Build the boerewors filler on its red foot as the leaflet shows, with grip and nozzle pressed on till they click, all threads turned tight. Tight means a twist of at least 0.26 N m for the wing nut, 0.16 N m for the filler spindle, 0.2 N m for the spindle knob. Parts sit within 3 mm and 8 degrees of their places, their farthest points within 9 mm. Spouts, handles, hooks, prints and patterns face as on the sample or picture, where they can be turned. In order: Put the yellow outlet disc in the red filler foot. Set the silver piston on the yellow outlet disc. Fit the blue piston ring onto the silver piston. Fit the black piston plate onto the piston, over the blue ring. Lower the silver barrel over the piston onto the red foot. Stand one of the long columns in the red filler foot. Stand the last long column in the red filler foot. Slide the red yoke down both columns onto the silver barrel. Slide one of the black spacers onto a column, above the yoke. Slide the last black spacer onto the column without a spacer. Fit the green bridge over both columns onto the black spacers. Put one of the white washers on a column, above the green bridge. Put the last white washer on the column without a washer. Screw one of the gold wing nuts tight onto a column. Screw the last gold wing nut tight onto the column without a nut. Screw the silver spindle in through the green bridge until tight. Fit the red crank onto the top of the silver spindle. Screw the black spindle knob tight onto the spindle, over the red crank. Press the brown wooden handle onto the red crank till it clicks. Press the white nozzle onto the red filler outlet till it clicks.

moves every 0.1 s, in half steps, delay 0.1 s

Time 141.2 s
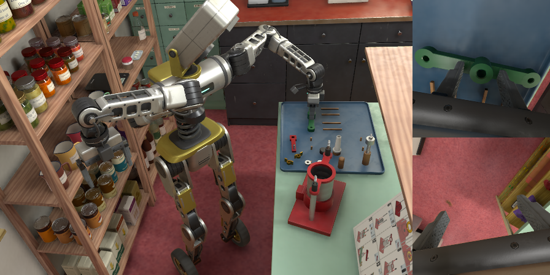C541 R411697443500600500579500561110e468663483 L585786602500600500519500598054e540713655

L500500500500500500472
hold
hold
hold
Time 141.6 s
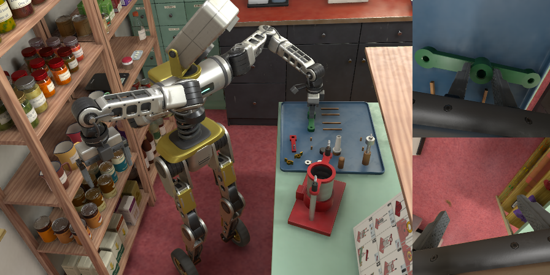C541 R411697443500600500579500561110e467663483 L585786602500600500520500598034e540714655

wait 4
L496482491
L492464475
L482452447499502498500
L472444423500506500500e540496477
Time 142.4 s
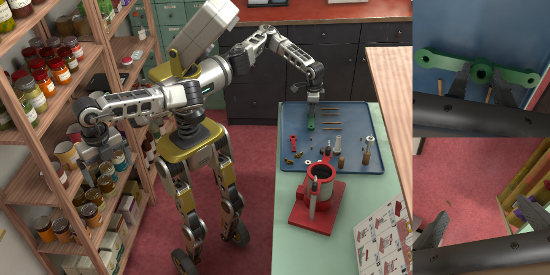C541 R411697443500600500579500561110e467663483 L583782598500600500519500598034e540713655

L469440411500506500500e553496467
L469442409500506500500e563486459
L467446410500506500500e566484451
L467444410498506501500
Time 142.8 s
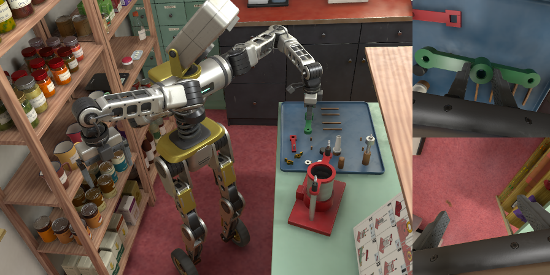C541 R411697443500600500579500561110e468663483 L576770579500600501524499597034e551711648

L469444411498506501500
L469444409500506500500
L471444408500506500500
L474444407498506501500
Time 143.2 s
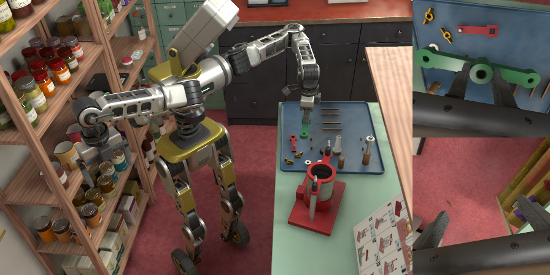C541 R411697443500600500579500561110e468663483 L570758559500600501528499596034e567704633

L481446406497506499500
L484446405499506498500
L488446403500506500500
L494448403500506500500
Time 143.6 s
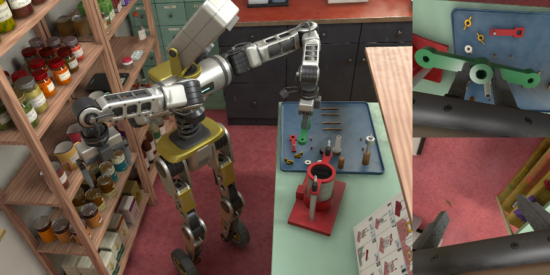C541 R411697443500600500579500561110e468663483 L565746538500600500533500595034e577693612

L499450403498506501500
L502450402498506501500e497462404
L504450401499506498500e489462405
L507448402499506498500e482466406
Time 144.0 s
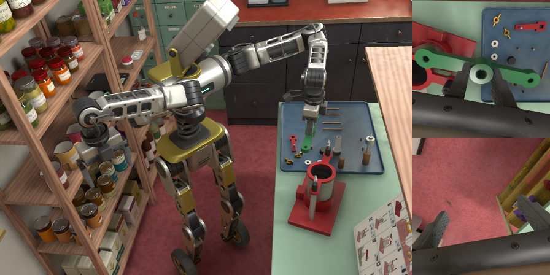C541 R411697443500600500579500561110e468663483 L565736516499600500537500593034e579685589

L507448402498506501500e477472408
L507450402497506499500e470476406
L506452404499506498500e461478406
L505454409
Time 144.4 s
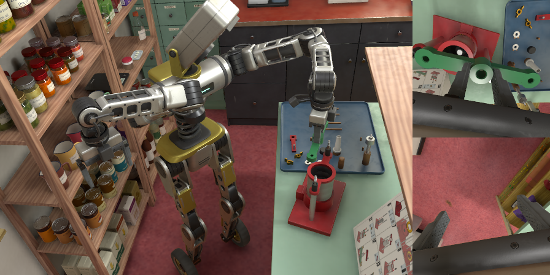C541 R411697443500600500579500561110e468663483 L567725494500600500541500591034e573678568

L505468429500504500500
L504484453
L504494479
L502496495497500499500
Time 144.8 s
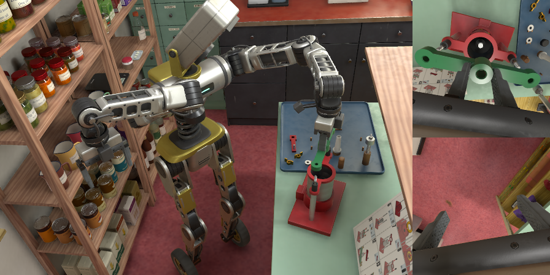C541 R411697443500600500579500561110e468663483 L567720480499600501543500590034e565676551

hold
hold
L499510503
L499524503
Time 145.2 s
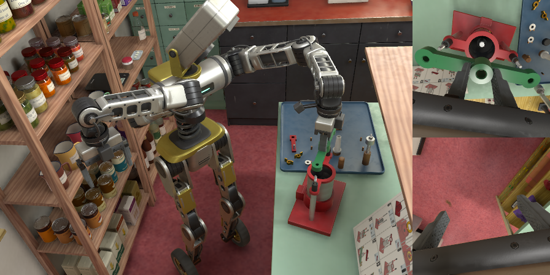C541 R411697443500600500579500561110e468663483 L567720480500600500544500590034e565676551

L502532504
L501530502
L498524501
L498518501
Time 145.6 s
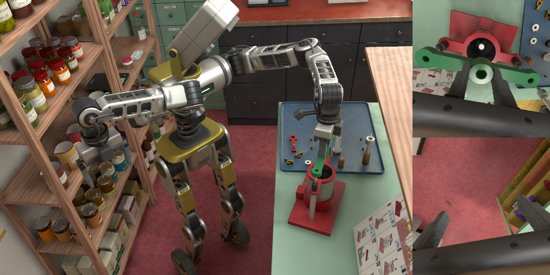C541 R411697443500600500579500561110e467663483 L567727480500600500543500590034e567679552

L500520500
L500524500
L500526500
L498526501
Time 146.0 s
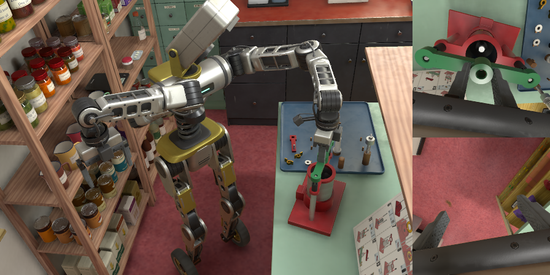C541 R411697443500600500579500561110e467663483 L567733480500600500544500590034e568682552

L499520503
L501512502
L500506500
hold
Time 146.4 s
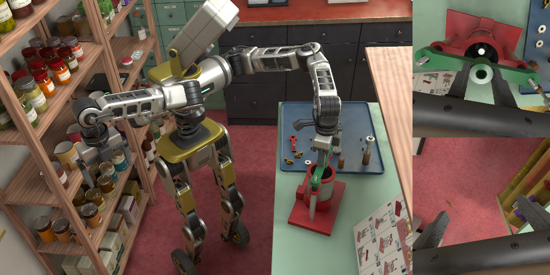C541 R411697443500600500579500561110e467663483 L567737480500600500543500590034e569684553

hold
L500502500500500500515
hold
hold
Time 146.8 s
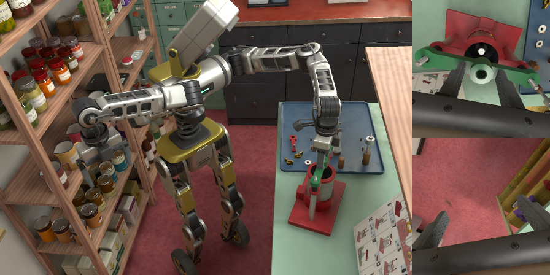C541 R411697443500600500579500561110e468663483 L567737480500600500543500590049e568684552

hold
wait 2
L498482505500498500500
L492464512502494499496
L474462537501480497500
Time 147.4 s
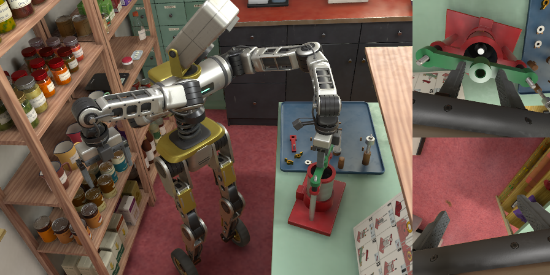C541 R411697443500600500579500561110e468663483 L567735481500600500542500591049e569684553

L457470563502466495496e515466552
L458490580504458494500e517470562
L466516586504452494497
L487546579501454493500
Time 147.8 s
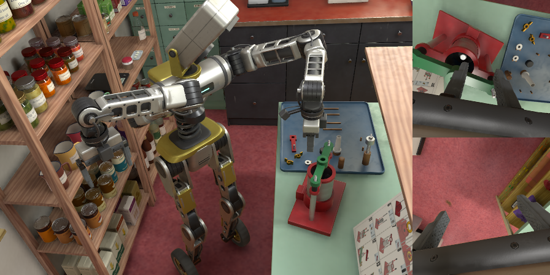C541 R411697443500600500579500561110e468663483 L560730493503600502522498598041e571677563

L508568570501458493497
L519578566501460493500
L523580560501462493497
L522580558500464494500
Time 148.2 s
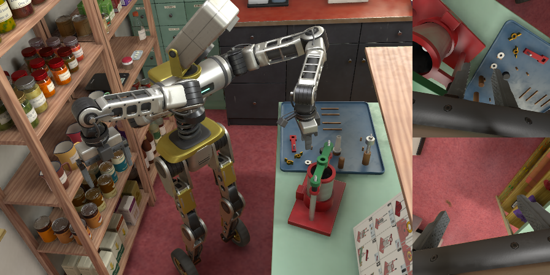C541 R411697443500600500579500561110e467663483 L561746510509600505485497599032e576681575

L523582560500464494497
L525580559500464494500e510528539
L524580557501464493500e508526534
L519580551501468493500e507528527
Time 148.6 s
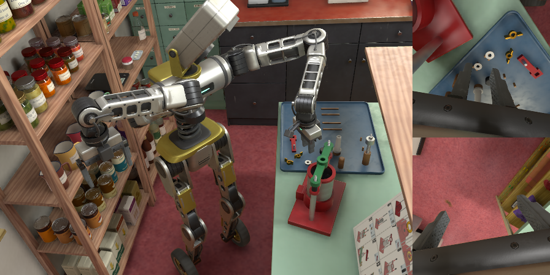C541 R411697443500600500579500561110e467663483 L566764523512599507458498591029e579688585

L515578541500474496500
L510564524499484498500
L505548511499494498497
L501524502499500498497
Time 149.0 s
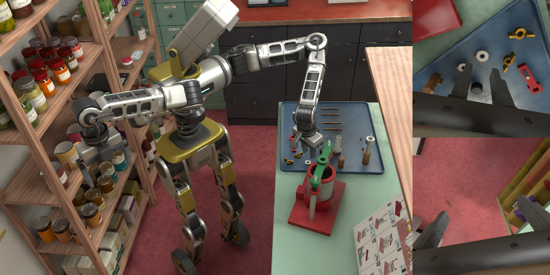C541 R411697443500600500579500561110e467663483 L569779531513599510444499583029e580695589

L500508500500500500500
hold
hold
L500498500
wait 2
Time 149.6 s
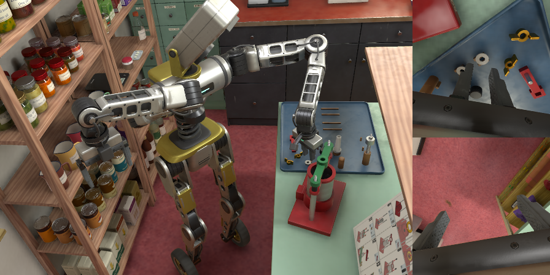C541 R411697443500600500579500561110e468663483 L569781531514599510444500583026e581696588

hold
L500516500
L501532497501502497500
L501534497
L500526500500500500500
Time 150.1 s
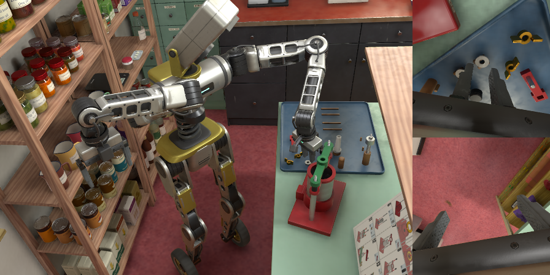C541 R411697443500600500579500561110e468663483 L569785531514598510444500583026e581698587

L498514501
hold
L500500500
L500500500500500500493
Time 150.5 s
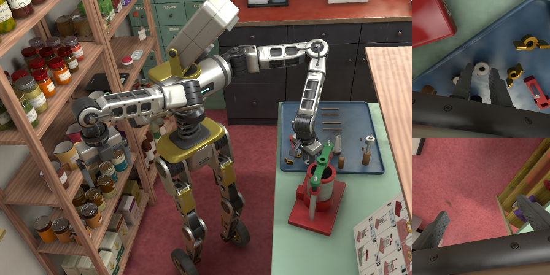C541 R411697443500600500579500561110e468663483 L569788531514598510444500583026e581699585

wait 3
L500500500500500500497
L500500500500500500497
L500500500500500500497
hold
hold
L500478500
L500454500
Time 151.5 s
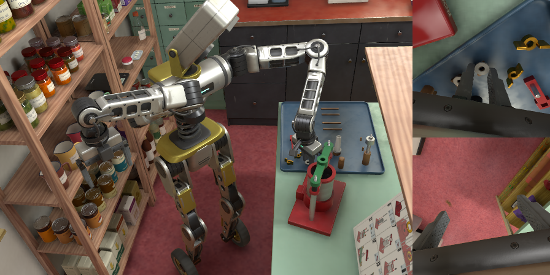C541 R411697443500600500579500561110e468663483 L569788531514598510444500583022e581699585

L500424500e497464519
L500404500
L501394497500504500500
L503392492500508500500
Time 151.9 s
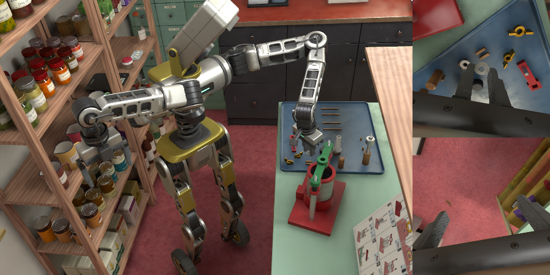C541 R411697443500600500579500561110e468663483 L569773531515598510444500583022e580692590

L506394478502520499500
L511400463502532499500
L516408450500546500500e489462474
L519416440500556500500e489462468
